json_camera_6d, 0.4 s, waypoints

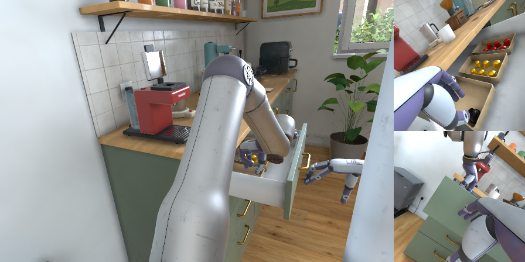R 439 201 801, -31 81 50, -83 -48 27, 106, tips 16 -12 136, 28 115 137, 6 116 138, -18 116 134. L 209 136 876, 5 87 48, 48 40 -78, 29, tips 17 -29 137, 25 -74 138, 5 -74 138, -11 -31 89. Camera 550, -7 -93 -37
{"right": {"position": [0.439, 0.201, 0.801], "rotation": [-0.460, 0.333, -0.823, -0.832, -0.485, 0.269], "gripper": 0.106, "thumb": [0.016, -0.012, 0.136], "index": [0.028, 0.115, 0.137], "middle": [0.006, 0.116, 0.138], "ring": [-0.018, 0.116, 0.134]}, "left": {"position": [0.209, 0.136, 0.876], "rotation": [0.876, -0.273, 0.397, 0.479, 0.402, -0.781], "gripper": 0.029, "thumb": [0.017, -0.029, 0.137], "index": [0.025, -0.074, 0.138], "middle": [0.005, -0.074, 0.138], "ring": [-0.011, -0.031, 0.089]}}

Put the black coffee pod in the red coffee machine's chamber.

{"right": {"position": [0.439, 0.201, 0.802], "rotation": [-0.460, 0.333, -0.823, -0.832, -0.485, 0.269], "gripper": 0.106, "thumb": [0.016, -0.012, 0.136], "index": [0.028, 0.115, 0.137], "middle": [0.006, 0.116, 0.138], "ring": [-0.018, 0.116, 0.134]}, "left": {"position": [0.206, 0.175, 0.896], "rotation": [0.872, -0.275, 0.404, 0.486, 0.400, -0.777], "gripper": 0.030, "thumb": [0.017, -0.028, 0.137], "index": [0.024, -0.075, 0.138], "middle": [0.005, -0.074, 0.138], "ring": [-0.011, -0.031, 0.089]}}
